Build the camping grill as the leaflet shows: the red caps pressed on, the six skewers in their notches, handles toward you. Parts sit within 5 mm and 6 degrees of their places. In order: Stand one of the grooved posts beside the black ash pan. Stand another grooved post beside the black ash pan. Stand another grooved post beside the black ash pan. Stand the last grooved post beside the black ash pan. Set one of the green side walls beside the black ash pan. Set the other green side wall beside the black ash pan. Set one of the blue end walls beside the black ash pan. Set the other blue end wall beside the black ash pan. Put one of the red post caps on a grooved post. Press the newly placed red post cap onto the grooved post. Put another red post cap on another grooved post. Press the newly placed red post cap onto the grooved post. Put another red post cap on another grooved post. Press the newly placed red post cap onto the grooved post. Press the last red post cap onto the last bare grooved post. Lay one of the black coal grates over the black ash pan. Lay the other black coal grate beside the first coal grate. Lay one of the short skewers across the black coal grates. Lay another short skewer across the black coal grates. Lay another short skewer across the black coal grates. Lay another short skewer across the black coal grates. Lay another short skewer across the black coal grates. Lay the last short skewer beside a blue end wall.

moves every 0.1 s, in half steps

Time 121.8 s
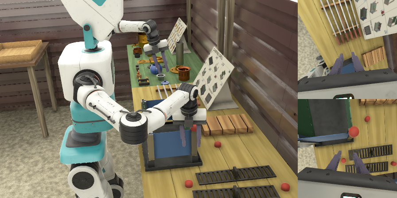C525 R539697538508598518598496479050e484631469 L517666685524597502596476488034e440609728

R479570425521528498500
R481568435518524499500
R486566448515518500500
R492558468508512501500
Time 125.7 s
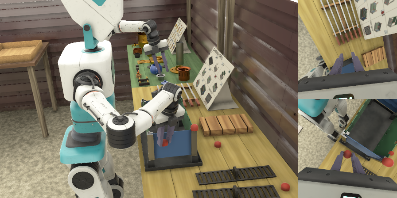C525 R509690544485597521582500557032e480630466 L517667685524597502596476488034e440609728

R446434548506438507500e553486534
R447440545508442508500e550482535
R457458538508452506500
R468480527507464505500
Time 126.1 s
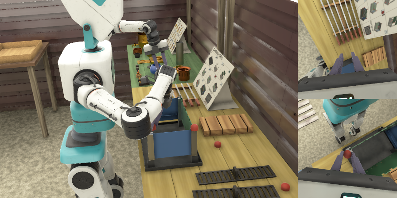C525 R498678553473595516550500586032e490627473 L517667685524597502596476488034e440609728

R482508516505478504500
R491530509501490503500
R497526503
hold
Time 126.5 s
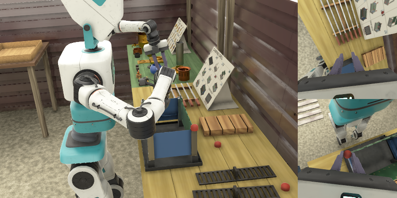C525 R495681556469594514541499591032e493629476 L517667685524597502596476488034e440609728

hold
hold
R500502500
R500506500
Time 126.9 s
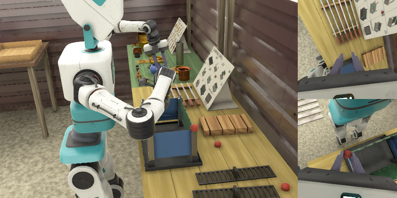C525 R495682556469594515541499591032e493629476 L517667685524597502596476488034e440609728

R500510500
R500510500
R500510500
R500510500
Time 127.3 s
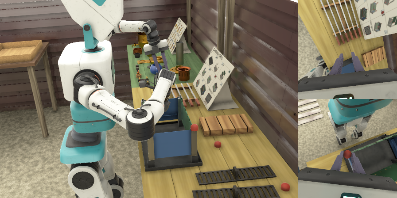C525 R495684556469594515541499591032e492630475 L517667685524597502596476488034e440609728

R500510500
R500512500502500501500
R500512500
R500510500
